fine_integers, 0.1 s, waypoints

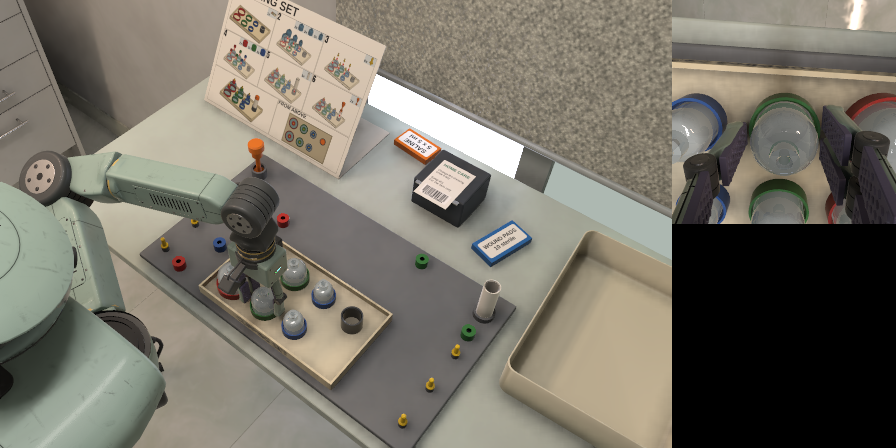R 506 -36 60, 0 0 -100, -1 100 0, 55. Base. Camera 59 -514 1044, 52 37 -77, 59 -81 0
50560,-3645,6036,-116,31413,2,5470,0,0,0

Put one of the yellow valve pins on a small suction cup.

50560,-3645,10036,-88,31357,-11,5465,13,-19,-4
